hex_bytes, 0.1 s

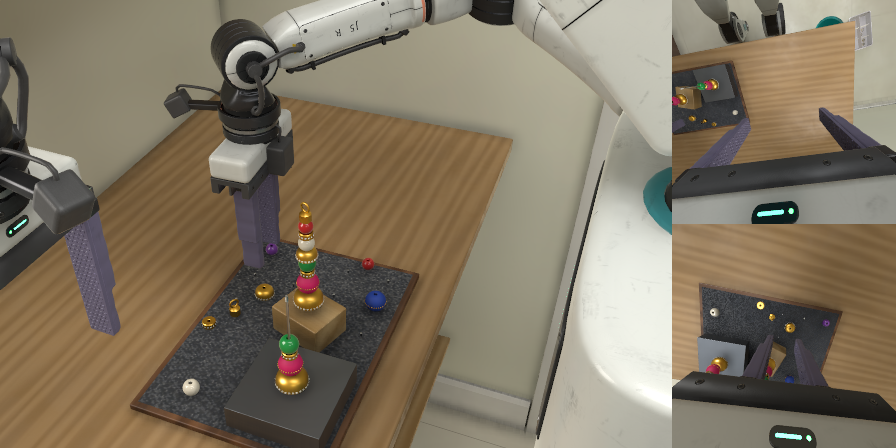R -98 582 728, 0 100 0, 33 0 94, 40. L -222 425 372, 0 100 0, -39 0 -92, 128. Base. Camera 692, 0 60 80, 100 1 0

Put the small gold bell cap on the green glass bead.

8228308B4800800800B0A800800800800800800000800800800
